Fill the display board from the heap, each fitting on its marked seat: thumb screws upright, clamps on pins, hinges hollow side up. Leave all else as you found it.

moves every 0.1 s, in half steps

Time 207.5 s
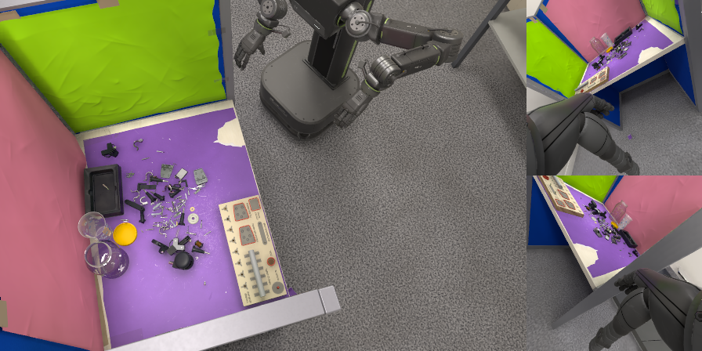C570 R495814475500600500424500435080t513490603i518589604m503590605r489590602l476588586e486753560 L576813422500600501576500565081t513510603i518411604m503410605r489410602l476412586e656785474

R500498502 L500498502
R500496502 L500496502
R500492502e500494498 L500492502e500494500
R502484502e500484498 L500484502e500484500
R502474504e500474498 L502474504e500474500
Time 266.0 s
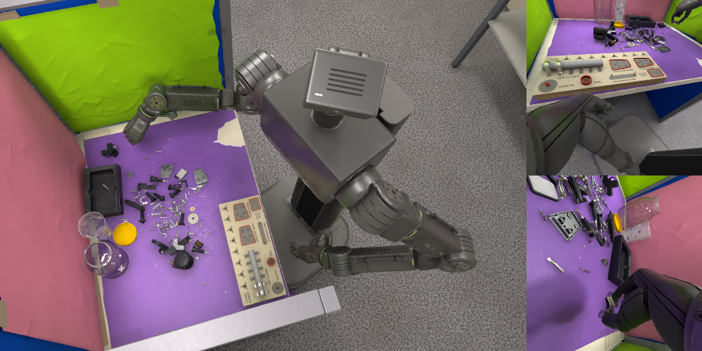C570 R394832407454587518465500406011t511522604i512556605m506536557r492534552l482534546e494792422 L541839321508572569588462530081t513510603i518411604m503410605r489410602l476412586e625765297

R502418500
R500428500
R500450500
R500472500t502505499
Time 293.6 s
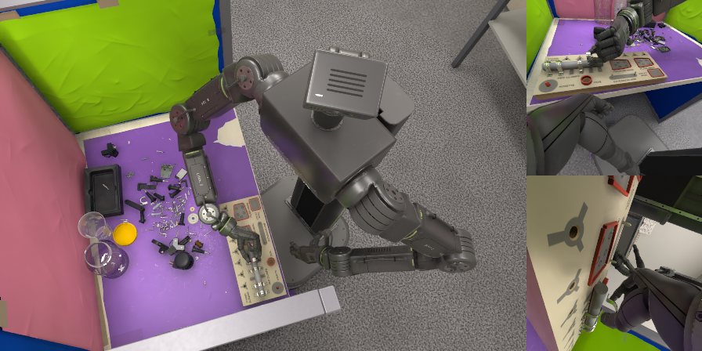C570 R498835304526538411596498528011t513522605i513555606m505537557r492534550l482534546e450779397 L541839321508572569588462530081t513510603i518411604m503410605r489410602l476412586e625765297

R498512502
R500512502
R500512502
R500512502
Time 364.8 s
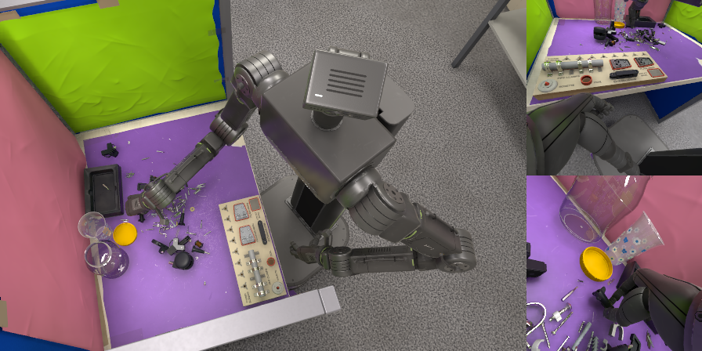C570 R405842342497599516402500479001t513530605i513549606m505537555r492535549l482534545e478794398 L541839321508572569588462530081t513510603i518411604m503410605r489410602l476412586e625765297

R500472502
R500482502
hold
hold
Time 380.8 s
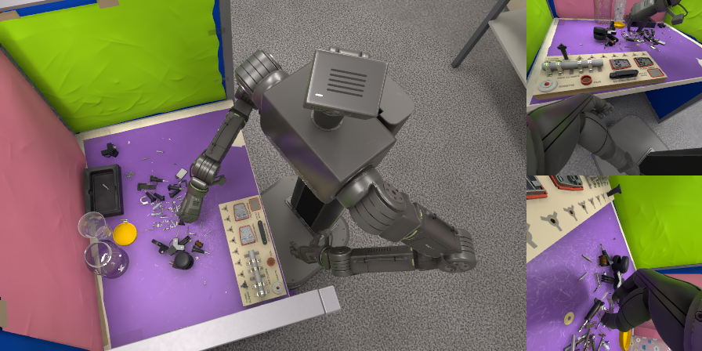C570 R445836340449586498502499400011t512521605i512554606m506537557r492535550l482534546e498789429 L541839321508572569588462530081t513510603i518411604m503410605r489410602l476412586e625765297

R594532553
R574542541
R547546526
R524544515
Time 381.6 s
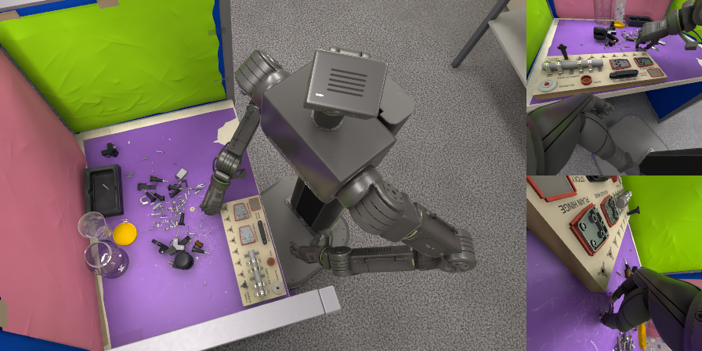C570 R459845348449586498502499400011t512521605i512554606m506537557r492535550l482534546e510785435 L541839321508572569588462530081t513510603i518411604m503410605r489410602l476412586e625765297

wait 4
R498500498
hold
hold
hold
Rt500506499i501494499
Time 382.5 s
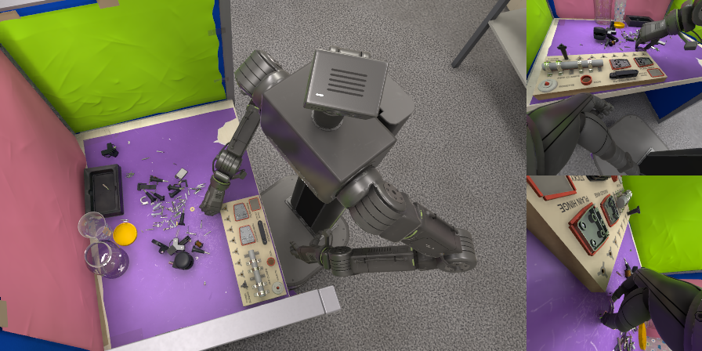C570 R459846347449586498502499400011t512521605i512554606m506537557r492535550l482534546e510785435 L541839321508572569588462530081t513510603i518411604m503410605r489410602l476412586e625765297

Rt500502500i500498500
Rt500499500i500501500
Rt500499500i500501500
Rt500498500i500502500
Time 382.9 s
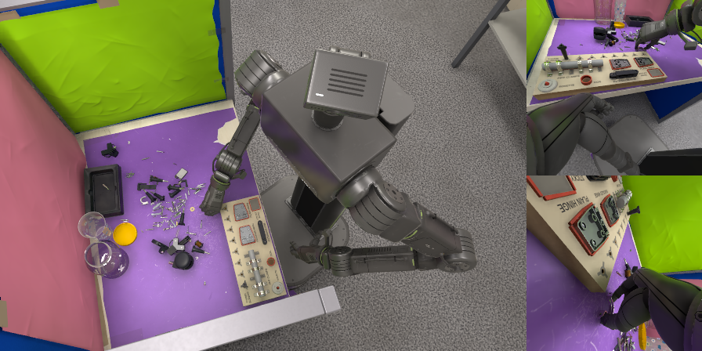C570 R459846347449586498502499400013t512520605i512556606m506537557r492535550l482534546e510785435 L541839321508572569588462530081t513510603i518411604m503410605r489410602l476412586e625765297

Rt500498500i500502500
Rt501495499i500506499m500500501r500500501l500500501
Ri500506499m500500502r500500502
Rt500498500r500500503
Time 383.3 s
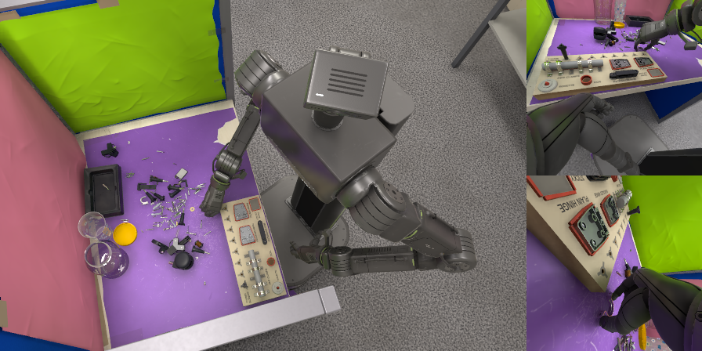C570 R459846347449586498502499400019t513516604i513561606m506537558r492535551l482534547e510785435 L541839321508572569588462530081t513510603i518411604m503410605r489410602l476412586e625765297

Ri500502500m500500504r500500502l500500501
Rt500501500l500500501
Ri500499500r500500502l500500501
Rr500499502l501499503
Rr500499502
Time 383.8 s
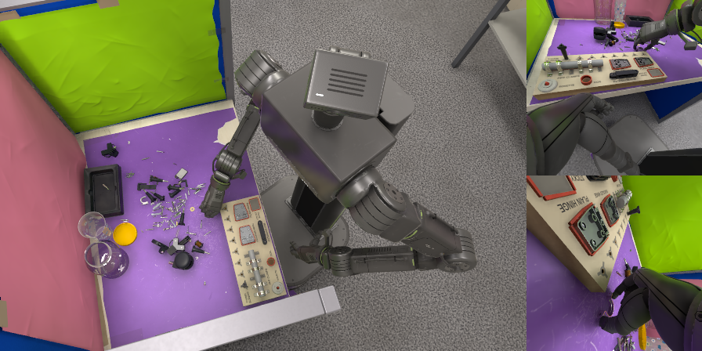C570 R459846347449586498502499400020t512517604i513562606m506537562r492534555l482533549e510785435 L541839321508572569588462530081t513510603i518411604m503410605r489410602l476412586e625765297

R498498502
R494482501
R488460499
R488436486495500489500e477498507
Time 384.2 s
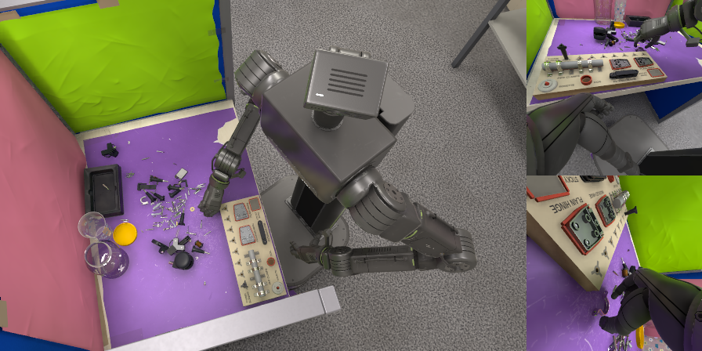C570 R458842347450586498502499400020t513517604i513562606m506537562r492534555l483533550e510785435 L541839321508572569588462530081t513510603i518411604m503410605r489410602l476412586e625765297

R489422471491500477500
R489428458491502453500
R485442456494502431500
R478466467502502416500
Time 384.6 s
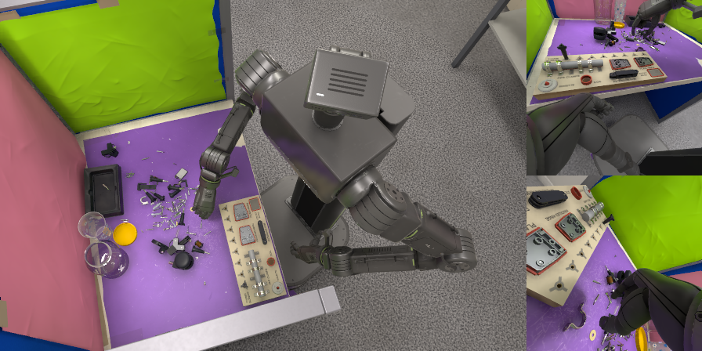C570 R457832341472596495500494400020t513517604i513562606m506537562r492534555l483533550e500786434 L541839321508572569588462530081t513510603i518411604m503410605r489410602l476412586e625765297

R472484485507500408500
R467500504509496404500e379496468
R466512518509496406500e395492467
R468518529506496412500e406484477
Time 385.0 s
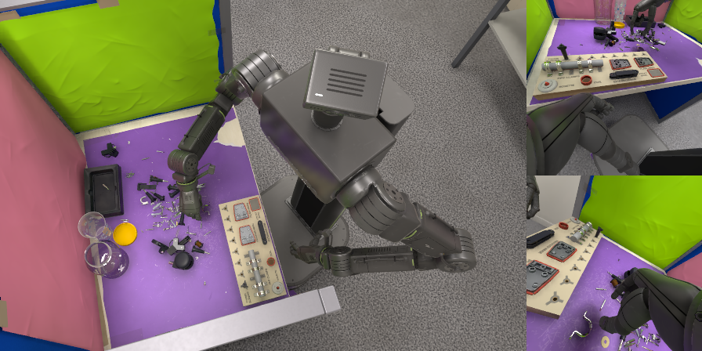C570 R454833342521598500500500400020t513517604i513562606m506537562r492534555l483533550e481786430 L541839321508572569588462530081t513510603i518411604m503410605r489410602l476412586e625765297

R470522533503496422500e411476484
R476522533500498434500e423474491
R478518530498500447500e438476493
R487512523498500466500e460484495
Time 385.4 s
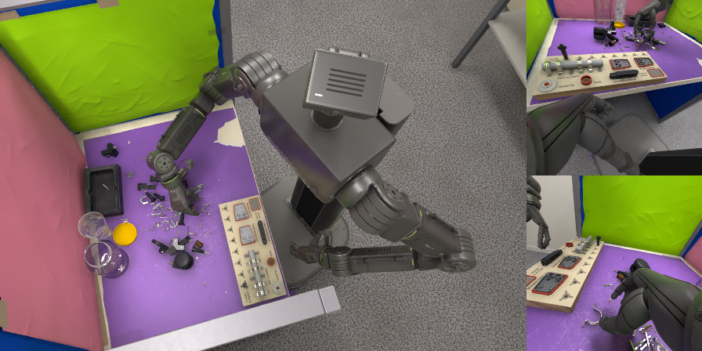C570 R451836347553585501501500400020t513517604i513562606m506537562r492534555l483533550e469783427 L541839321508572569588462530081t513510603i518411604m503410605r489410602l476412586e625765297

hold
hold
hold
R500500500
hold
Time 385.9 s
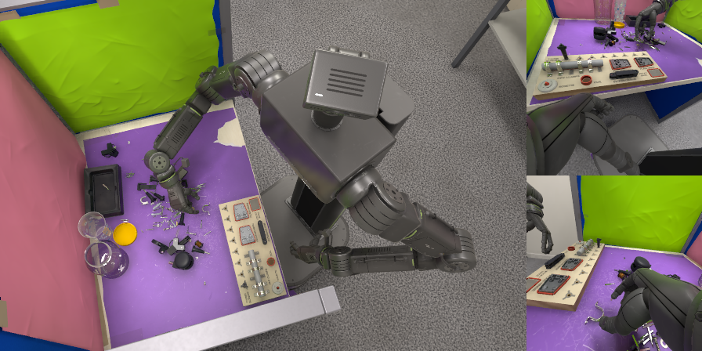C570 R451837348557582500501499400020t513517604i513562606m506537562r492534555l483533550e466782427 L541839321508572569588462530081t513510603i518411604m503410605r489410602l476412586e625765297

R502502500
R514510500500502498500
R528520499501502494500
R536534500
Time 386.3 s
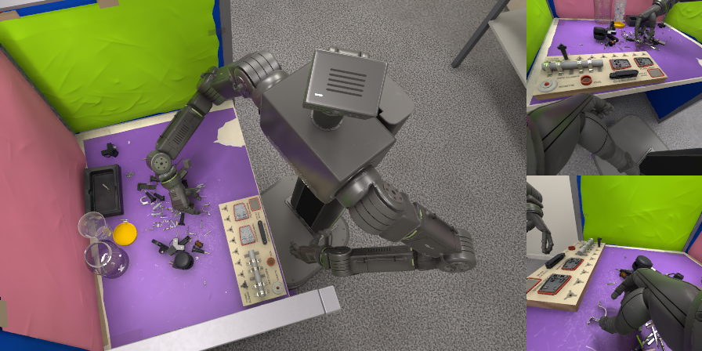C570 R453838347559581500501500400020t513517604i513562606m506537562r492534555l483533550e467782427 L541839321508572569588462530081t513510603i518411604m503410605r489410602l476412586e625765297

R536542500501502494500
R526544501
R516540500
R508528501
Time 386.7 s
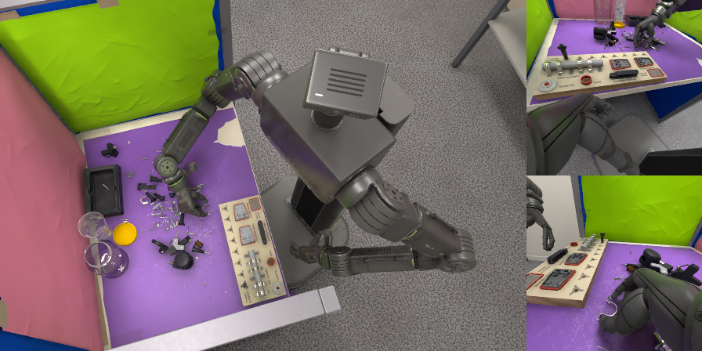C570 R457845347560580500500500400020t513517604i513562606m506537562r492534555l483533550e470784426 L541839321508572569588462530081t513510603i518411604m503410605r489410602l476412586e625765297

hold
hold
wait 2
R500502500t500505500i500494499
Rt500510500i500494500
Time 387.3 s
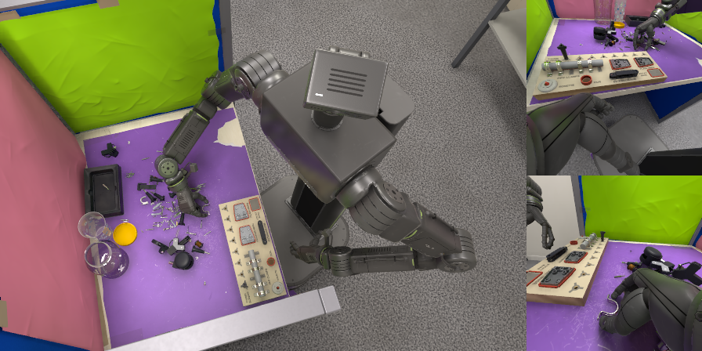C570 R457846348560580500500500400019t513517604i513562606m506537562r492534555l483533550e470785425 L541839321508572569588462530081t513510603i518411604m503410605r489410602l476412586e625765297

R500500500
Rt499504500i500495500
Rt499499500i500498500
Rt500503499i501493498m500500499r500500499l500500499
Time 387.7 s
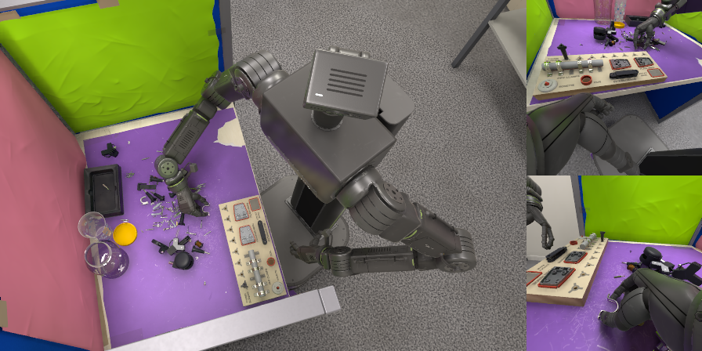C570 R457846347560580500500500400012t513523605i513558606m506537562r492534555l483533550e470785425 L541839321508572569588462530081t513510603i518411604m503410605r489410602l476412586e625765297

Rt500504499m500500497r500500497l500500498
Rt500506499
Rt500505499i500496499m500500497l500500498
Rm500500498r499500498l500500498
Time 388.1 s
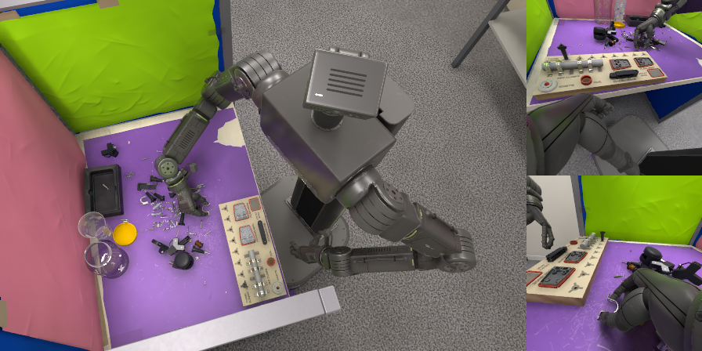C570 R457846347560580500500500400011t514523605i513557605m506537559r492534553l482533548e470785425 L541839321508572569588462530081t513510603i518411604m503410605r489410602l476412586e625765297

Ri500495499
Rr500501499
R500498500
R500492500
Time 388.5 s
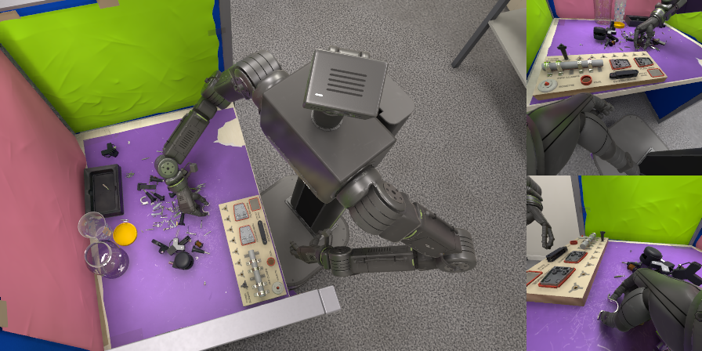C570 R457846347560580500500500400011t514523604i513557605m506537558r492535551l482533547e470785425 L541839321508572569588462530081t513510603i518411604m503410605r489410602l476412586e625765297

R500484500
R502474502
R502468502
R502462500
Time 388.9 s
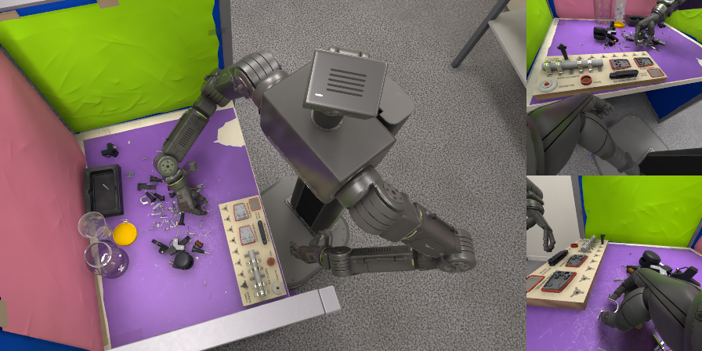C570 R457842348560580500500500400011t514523604i513557605m506537558r492535551l482533547e470784427 L541839321508572569588462530081t513510603i518411604m503410605r489410602l476412586e625765297

R500466500
R500476500
hold
hold
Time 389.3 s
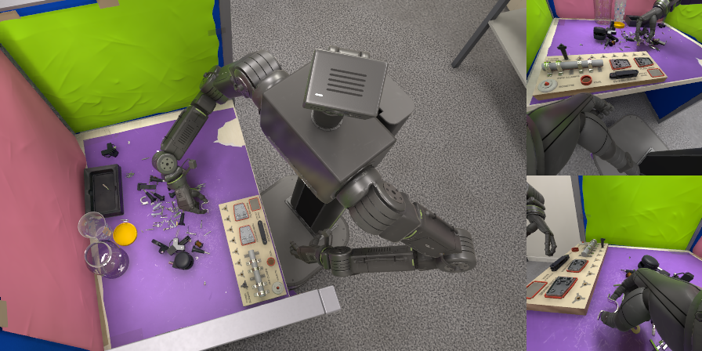C570 R457839348560580500500500400011t514523604i513557605m506537558r492535551l482533547e469783428 L541839321508572569588462530081t513510603i518411604m503410605r489410602l476412586e625765297

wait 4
R502500500
hold
hold
R509496493491492505500
R518494484484484512500
R531490473473472521500
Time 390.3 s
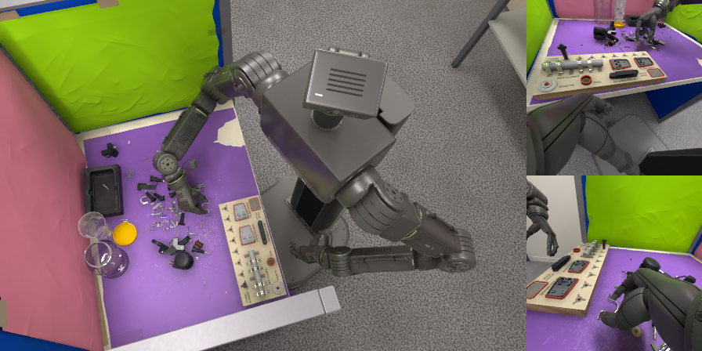C570 R458838347559581499503497400011t514523604i513557605m506537558r492535551l482533547e470783428 L541839321508572569588462530081t513510603i518411604m503410605r489410602l476412586e625765297

R540490466464462528500
R549488459454454535500
R554486454447448540500
R558484450443444544500
